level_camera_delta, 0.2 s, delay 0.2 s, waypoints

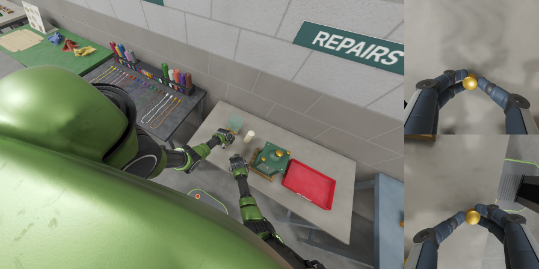R 224 991 267, -3 100 -7, -36 -8 -93, 14, tips 0 -17 145, 12 14 146, -12 15 146. L 186 994 440, -6 100 -3, 90 7 43, 14, tips 0 16 144, 12 -14 145, -12 -15 146. Base. Camera 1018, 0 88 48, 100 0 0

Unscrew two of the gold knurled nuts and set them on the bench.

R498512498500500500486t500513495i500492497m500488496 L500512498500500500486t500489496i500508497m500511496 B500500500
